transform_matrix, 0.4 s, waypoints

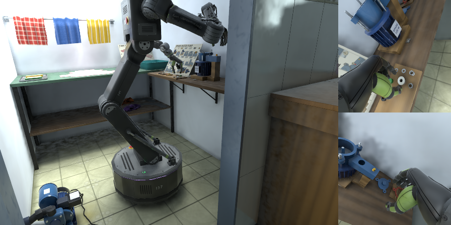R 491 -122 1021, 1 2 -100, 99 15 1, 56, tips 15 11 124, 21 82 126, 4 83 126, -13 83 122, -28 85 109. L 372 256 811, 0 1 -100, -85 52 0, 20, tips 15 -22 124, 16 -71 126, 6 -44 74, -10 -41 66, -21 -39 60. Base. Camera -329 -1296 1027, 35 88 -32, 93 -38 -3
right matrix: -0.150 0.989 0.009 0.491 0.989 0.150 0.018 -0.122 0.016 0.011 -1.000 1.021; gripper: 0.056; thumb: 0.015 0.011 0.124; index: 0.021 0.082 0.126; middle: 0.004 0.083 0.126; ring: -0.013 0.083 0.122; little: -0.028 0.085 0.109
left matrix: -0.523 -0.852 0.002 0.372 -0.852 0.523 0.012 0.256 -0.011 0.004 -1.000 0.811; gripper: 0.020; thumb: 0.015 -0.022 0.124; index: 0.016 -0.071 0.126; middle: 0.006 -0.044 0.074; ring: -0.010 -0.041 0.066; little: -0.021 -0.039 0.060
base: 0.000 0.000 0.000

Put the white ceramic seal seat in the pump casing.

right matrix: -0.142 0.990 0.003 0.473 0.990 0.142 0.005 -0.183 0.004 0.004 -1.000 1.020; thumb: 0.015 0.012 0.124; middle: 0.004 0.082 0.126; little: -0.028 0.086 0.110
left matrix: -0.522 -0.853 0.001 0.372 -0.853 0.522 0.012 0.256 -0.011 0.005 -1.000 0.811; index: 0.015 -0.071 0.126; middle: 0.007 -0.044 0.075; little: -0.022 -0.039 0.060
